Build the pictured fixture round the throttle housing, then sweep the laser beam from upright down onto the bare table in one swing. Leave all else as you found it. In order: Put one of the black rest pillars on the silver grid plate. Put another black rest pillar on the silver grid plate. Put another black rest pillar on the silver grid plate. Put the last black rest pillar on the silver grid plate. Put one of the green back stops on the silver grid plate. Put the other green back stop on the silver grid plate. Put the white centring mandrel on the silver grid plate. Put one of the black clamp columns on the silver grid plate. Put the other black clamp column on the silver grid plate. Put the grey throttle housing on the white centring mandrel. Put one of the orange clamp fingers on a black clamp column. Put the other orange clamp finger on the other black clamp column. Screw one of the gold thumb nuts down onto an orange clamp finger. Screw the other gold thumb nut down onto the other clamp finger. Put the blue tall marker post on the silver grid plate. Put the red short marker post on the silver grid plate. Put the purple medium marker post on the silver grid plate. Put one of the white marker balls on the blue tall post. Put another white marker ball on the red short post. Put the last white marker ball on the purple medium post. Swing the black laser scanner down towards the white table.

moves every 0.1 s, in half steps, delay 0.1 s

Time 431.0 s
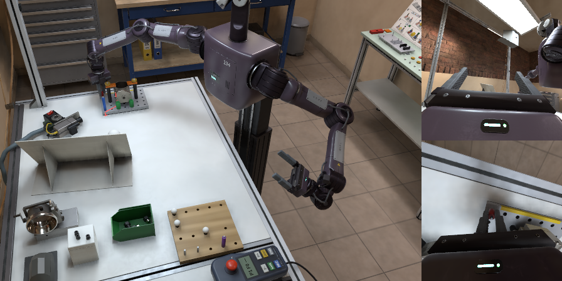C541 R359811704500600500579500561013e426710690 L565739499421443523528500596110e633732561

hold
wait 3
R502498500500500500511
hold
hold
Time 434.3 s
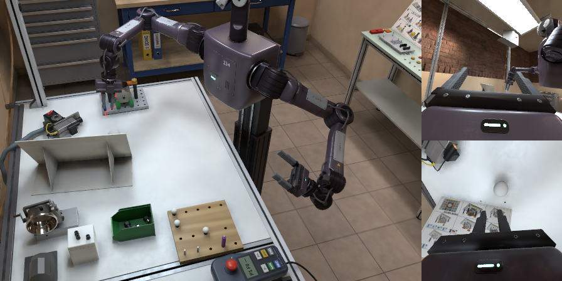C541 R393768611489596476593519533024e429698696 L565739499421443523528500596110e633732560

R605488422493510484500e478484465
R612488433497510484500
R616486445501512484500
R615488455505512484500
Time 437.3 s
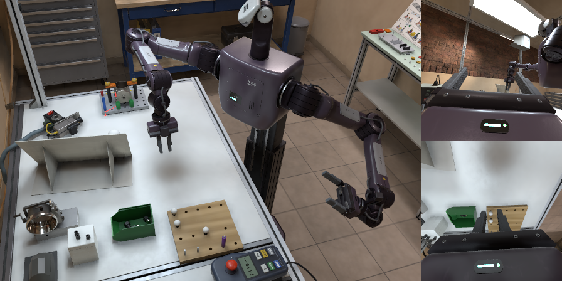C541 R468764530509598480593499536024e435688607 L610739470418443506508500600110e667732543

B511542530
B509533524
B507523517
B504512509
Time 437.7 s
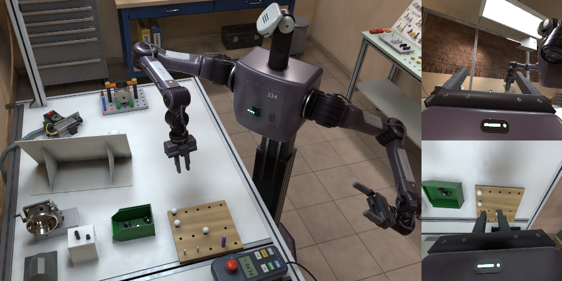C541 R484764510510598481590499543024e442688589 L630739461418443500500500600110e678732540

hold
hold
hold
hold
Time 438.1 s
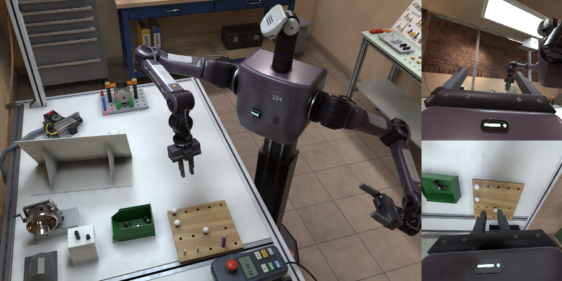C541 R486764507511598481589498545024e444688585 L632739461418443499498500600110e680732539

hold
hold
hold
hold
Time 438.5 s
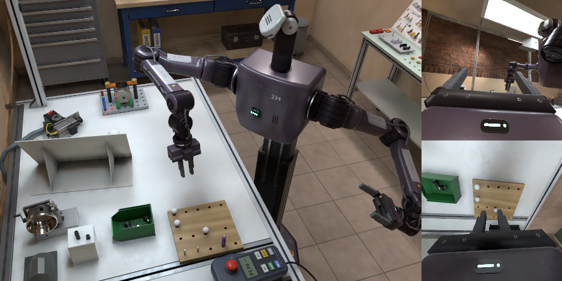C541 R486764506511598481589499545024e444688584 L633739459418443499498500600110e680732538

hold
hold
R513510487502502502504
R528522470506504502500
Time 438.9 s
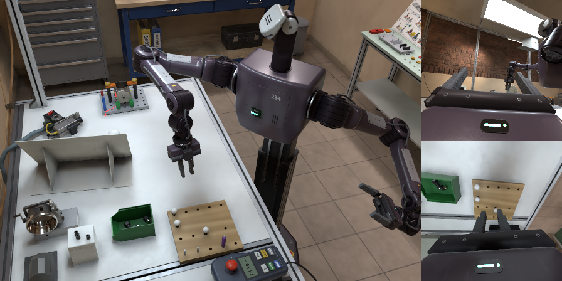C541 R486764506511598481590499544024e444688581 L633739460418443499498500600110e680732538

R545538447512506505500e523488385
R561550430516508507500e543478354
R569558418516508507500e562492346
R573560416514508507500e575512356
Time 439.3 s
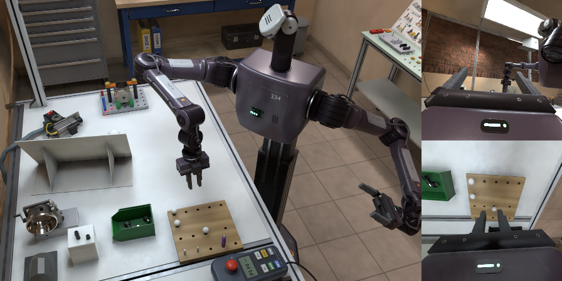C541 R497774493506599491592498540028e453685553 L633739460418443498498500600110e680732538

R573560418510510507500
R571558418508510504500
R567554424506508502500
R558548434502508502500
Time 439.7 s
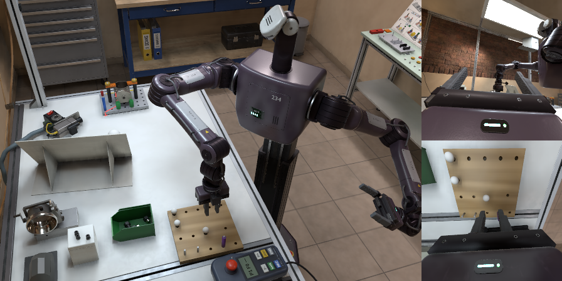C541 R512786476502600498594499534028e467691532 L633739460418443499498500600110e680733539

R539538454500506502500
R520528475
R507524490
R500520500
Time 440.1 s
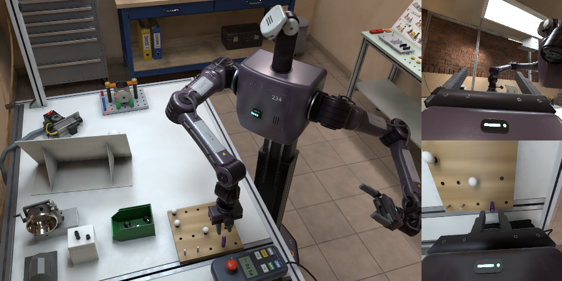C541 R521795465500600500595500531028e481698522 L633739460418443499498500600110e680733539

R498512504
hold
hold
hold
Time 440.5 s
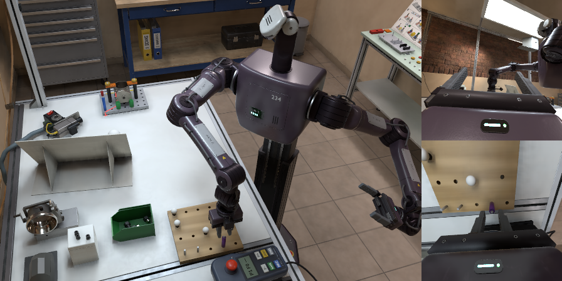C541 R521798465500600500595500530028e482700521 L633739460418443499498500600110e680733539

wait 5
R500498504
hold
hold
R500520502500502500500e512504493
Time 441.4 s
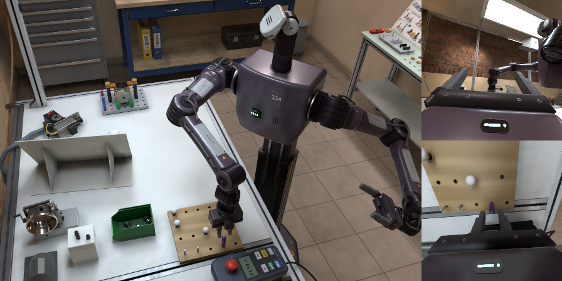C541 R521798465500600500595500531028e481700521 L633739460418443499498500600110e680733539

R500542502e517518491
R500548502
R500542502
R500524504500500502500
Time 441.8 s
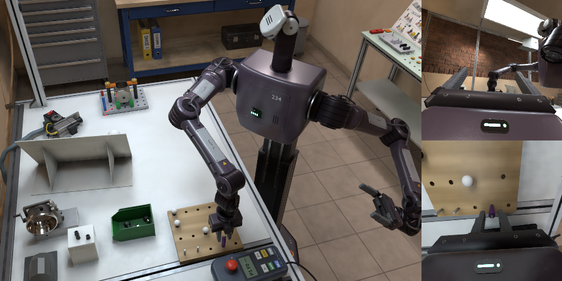C541 R521805465500600500596500530028e483703520 L633739460418443499498500600110e680732539

hold
hold
hold
R500498502500500500478
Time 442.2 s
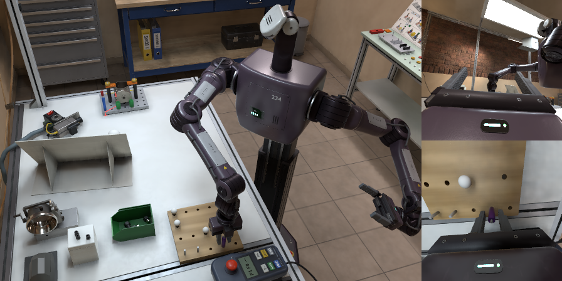C541 R521808465499600500595501530028e485705520 L633739460418443499498500600110e680732539

hold
hold
hold
hold
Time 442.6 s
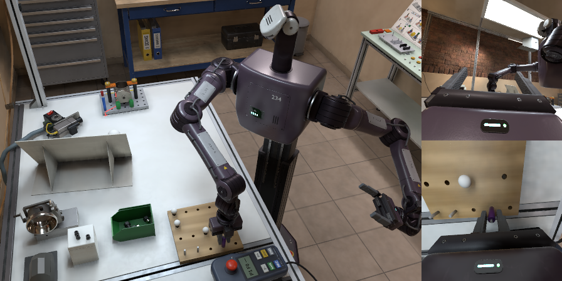C541 R522808465499600500595501530014e485705520 L633739460418443499498500600110e680732539

hold
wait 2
R498480504
R496458504
R487438511
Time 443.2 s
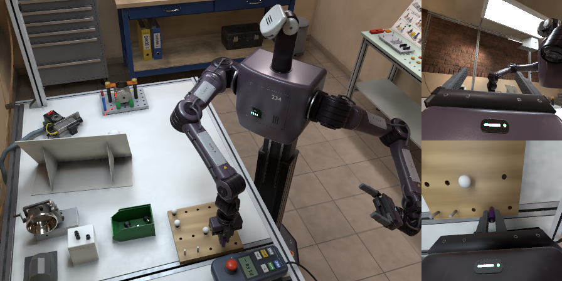C541 R521805465499600500595501530014e483702520 L633739460418443499498500600110e680732539

R473426520500498498500
R443426539498496498500
R416434555496494498500e420448565
R402444564494492496500
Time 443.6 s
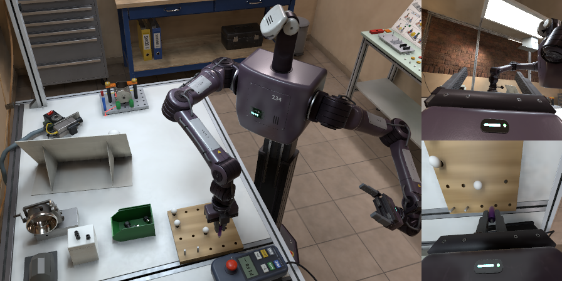C541 R515792469500600499595500531014e474695526 L633739460418443499499500600110e680732539

R400450568492492496500
R400456568490492497500
R398458566490492497500e435478614
R398460566488492499500e446482621
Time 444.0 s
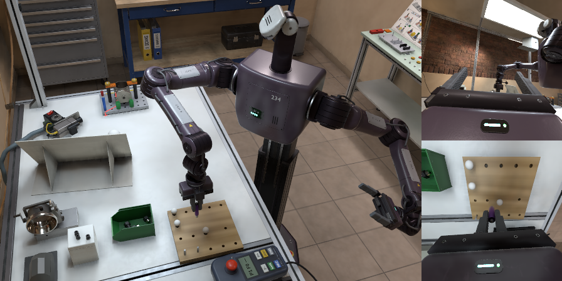C541 R490780484503600492593500538014e452686554 L633739460418443499498500600110e680733539

R398460566486492501500e456490629
R398460566482494501500e467502638
R396460566480494503500e481512639
R400460562480494505500
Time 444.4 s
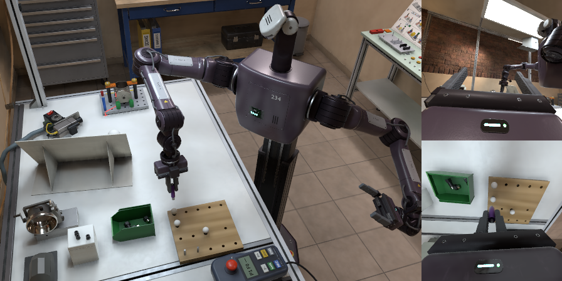C541 R470772496504598482591504542014e445685577 L633739460418443499498500600110e680732539

R410464555482494505500
R431474542486496503500
R456484527490498501500
R479490513496498502500
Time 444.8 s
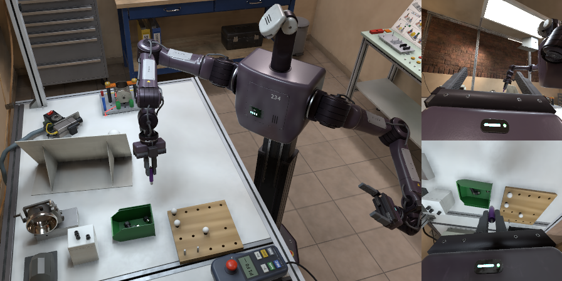C541 R450764509503594467589513545014e445692605 L633739460418443499498500600110e680732538

hold
hold
hold
hold
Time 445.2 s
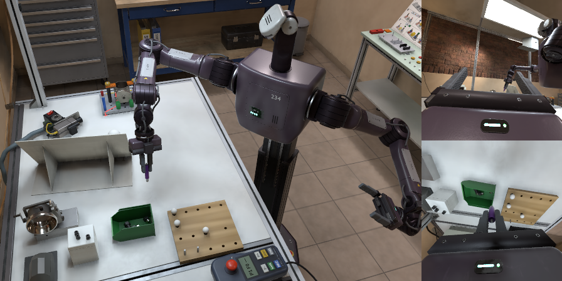C541 R448764509502594467588514545014e445692606 L633739460418443499498500600110e680732538

hold
hold
hold
hold
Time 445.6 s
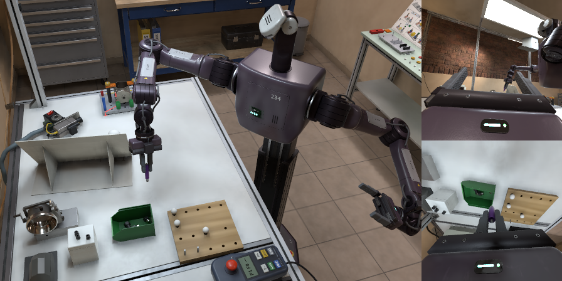C541 R448764509502594467588514545014e445692606 L633739460418443499498500600110e680732538

B497498497
B490494489
B479487476
B467480464
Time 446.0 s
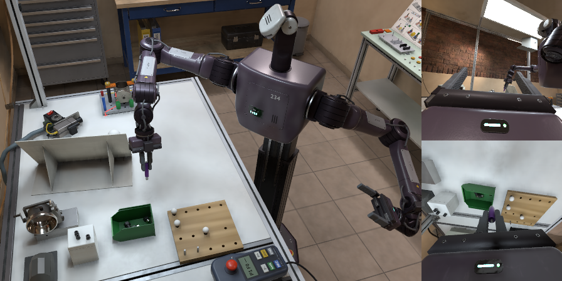C541 R446764517501595467590514542014e447692616 L629740461418443501502499600110e679732540

B457475455
B451472448
B447470443
B446470442
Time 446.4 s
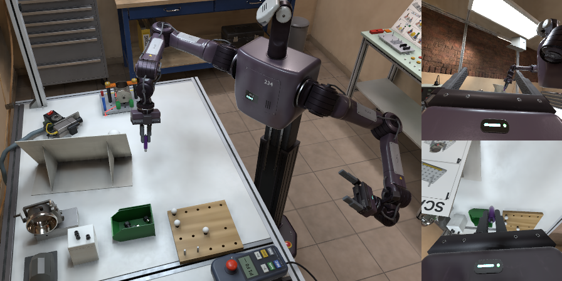C541 R441764564496594466595514527014e457692660 L613738481419443514517500598110e675732549

B448471444
B453473448
B459477455
R502500498 B467482465
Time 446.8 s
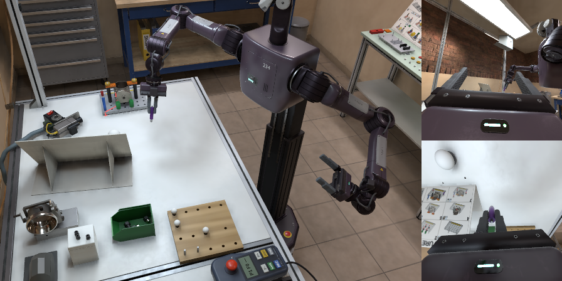C541 R443764609491594467598514512014e474692700 L600739500422443527533500594110e671733556

B478487476
B490493488
hold
hold
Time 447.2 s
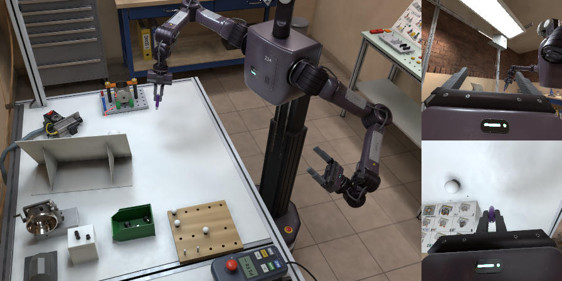C541 R446763623489594468599514507014e480692712 L597738506424443531537500593110e671733559

hold
hold
hold
hold
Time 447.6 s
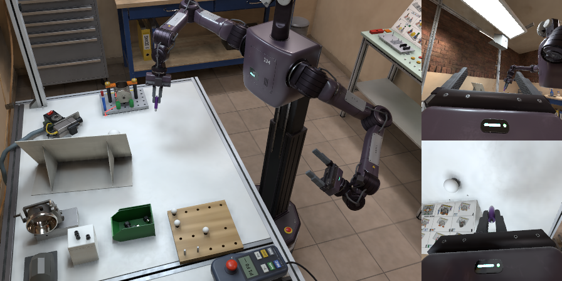C541 R445764621489594468599514508014e480692712 L597739505423443530537500593110e671732559

hold
hold
hold
R489498517502500502500
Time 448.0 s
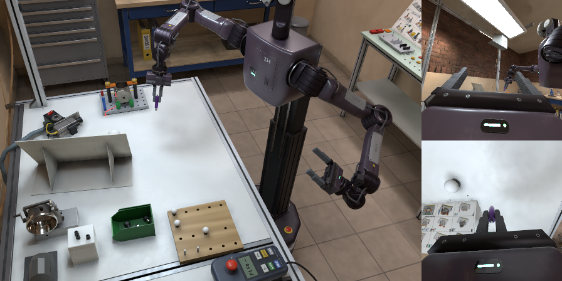C541 R445764621489594468599514508014e480692712 L596739505423443530537500593110e671732559

R475498541502498506500
R456498565503498510500
R440498588507496512500
R432496600509496515500
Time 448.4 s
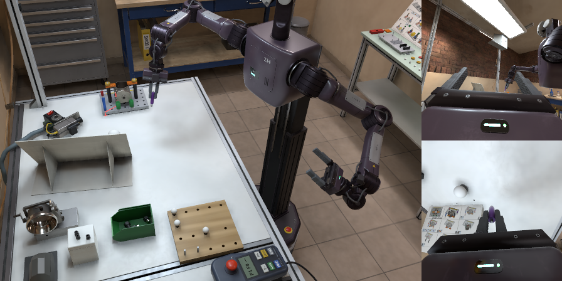C541 R438764631485594470598519510014e483695716 L597739505424443530537500593110e671732559

R431496606509496515500
R437498612511496515500
R443498617513496515500
R448496619513496513500
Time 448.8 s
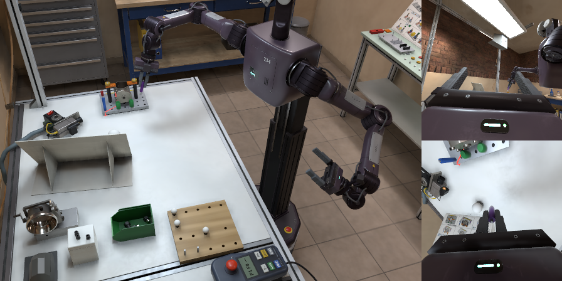C541 R423763655476594477595528515014e490700723 L596739505423443530537500593110e671732559

R454496619515496511500
R460498622515498509500
R464500624515498509500e521516511
R470506624518496505500e516518507
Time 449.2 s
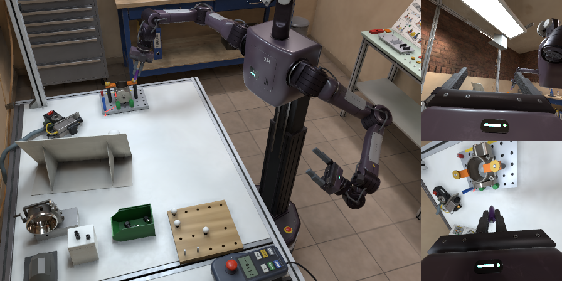C541 R413763681469594486592533521014e496703728 L596739505423443530537500593110e671732559

R476518621518496499500
R487550605515496489500
R495582586511496479500
R500602568508498472500
